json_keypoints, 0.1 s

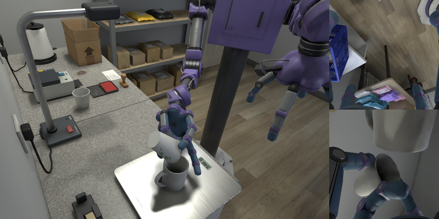R 893 -145 177, 98 17 -2, -11 72 69, 54, tips 0 -36 177, 139 0 161, 0 38 179, 26 0 113. L 761 145 310, -10 14 -99, -42 -90 -8, 195, tips 0 110 179, 110 0 179, 0 -110 179, -110 0 179. Camera 1323 -65 642, -78 -20 -60, -30 95 8
{"right": {"points": [775.0, -165.7, 179.0, 897.4, -171.5, 151.1, 889.0, -118.2, 202.3], "thumb": [0.0, -35.8, 177.4], "index": [139.0, 0.0, 161.1], "middle": [-0.1, 38.1, 179.1], "ring": [25.8, 0.0, 112.9]}, "left": {"points": [772.6, 128.5, 428.5, 714.8, 47.8, 301.5, 806.2, 242.1, 319.1], "thumb": [0.0, 109.8, 178.8], "index": [109.9, 0.0, 178.8], "middle": [0.0, -109.8, 178.8], "ring": [-109.9, 0.0, 178.8]}}

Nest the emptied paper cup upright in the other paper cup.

{"right": {"points": [772.9, -179.1, 187.2, 895.4, -178.7, 170.8, 887.5, -146.7, 220.4], "thumb": [0.0, -30.3, 175.2], "index": [139.4, 0.0, 160.9], "middle": [0.0, 29.4, 176.0], "ring": [25.7, 0.0, 113.2]}, "left": {"points": [772.6, 128.7, 428.6, 714.8, 48.0, 301.5, 806.1, 242.3, 319.2]}}
